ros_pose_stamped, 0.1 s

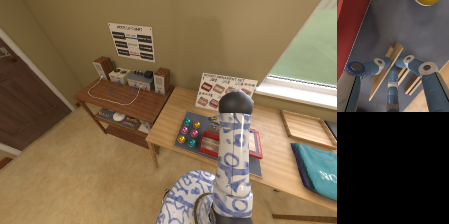R 570 27 60, 0 12 -99, 100 0 0, 11, tips 0 -13 147, 12 6 147, -12 7 147. Base. Camera 13 179 760, 61 24 -75, 36 -93 0
pose: {position: {x: 0.5700, y: 0.0266, z: 0.0596}, orientation: {x: -0.706, y: -0.706, z: -0.045, w: 0.043}}
gripper: {position: 0.0108}
thumb: {thumb_x: 0.0000, thumb_y: -0.0135, thumb_z: 0.1466}
index: {index_x: 0.0116, index_y: 0.0064, index_z: 0.1469}
middle: {middle_x: -0.0117, middle_y: 0.0065, middle_z: 0.1469}
base: {forward: 0.0000, left: 0.0000, turn_left: 0.000}

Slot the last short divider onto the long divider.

pose: {position: {x: 0.5697, y: 0.0276, z: 0.0593}, orientation: {x: -0.706, y: -0.706, z: -0.045, w: 0.043}}
gripper: {position: 0.0008}
thumb: {thumb_x: 0.0000, thumb_y: -0.0085, thumb_z: 0.1466}
index: {index_x: 0.0066, index_y: 0.0034, index_z: 0.1469}
middle: {middle_x: -0.0067, middle_y: 0.0035, middle_z: 0.1469}
base: {forward: 0.0002, left: 0.0002, turn_left: 0.000}
